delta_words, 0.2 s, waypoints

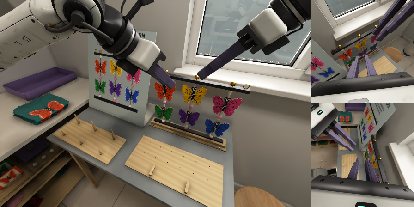R 140 144 335, -47 79 40, 64 -1 77, 23. L 35 180 346, 55 72 43, 62 0 -79, 23. Base. Camera 1252, 0 60 80, 100 0 0

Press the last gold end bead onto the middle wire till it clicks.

R left 4 up 1 near 6 tipaway 0 L right 0 B500500500
